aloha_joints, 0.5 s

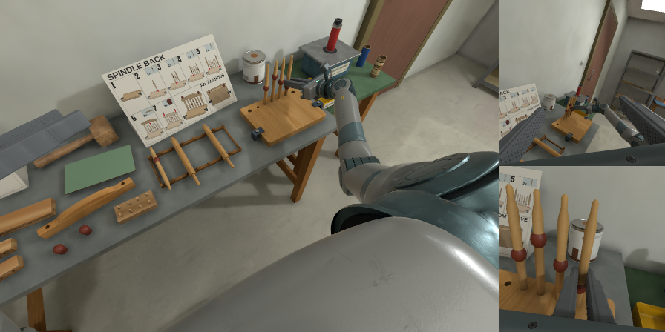R joints 22 30 27 64 -109 52 118, 743 -626 102, 93 15 -35, 16 -99 0, 13. L joints 27 17 3 143 -101 79 21, 477 66 456, 38 -92 -7, -82 -37 44, 128. Torso joints 772. Base. Camera 112 -37 706, 48 -30 -82, -53 -85 0
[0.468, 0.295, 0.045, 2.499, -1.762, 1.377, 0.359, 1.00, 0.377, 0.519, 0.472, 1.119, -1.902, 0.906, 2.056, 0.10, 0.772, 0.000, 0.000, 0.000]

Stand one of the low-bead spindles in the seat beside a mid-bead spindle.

[0.468, 0.295, 0.046, 2.505, -1.762, 1.378, 0.363, 1.00, 0.379, 0.512, 0.483, 1.131, -1.929, 0.924, 2.070, 0.00, 0.773, 0.000, 0.000, 0.000]
